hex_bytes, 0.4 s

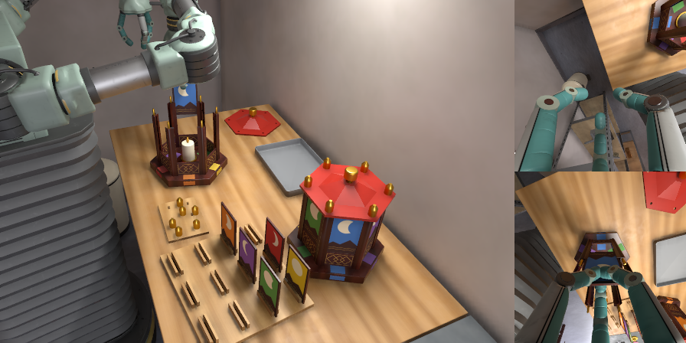R -191 476 1048, 0 100 -3, 91 -2 -41, 0, tips 0 -6 146, 6 3 145, -9 6 146. L -351 430 1242, 0 100 0, 55 0 -83, 43, tips 0 30 147, 25 -15 147, -25 -15 147. Base. Camera 713, 2 60 80, 100 -4 0

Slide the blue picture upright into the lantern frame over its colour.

80C7FEA63800800800DDF800800800800800800800800800800800800800800800B16800800800800800800800800800800800800
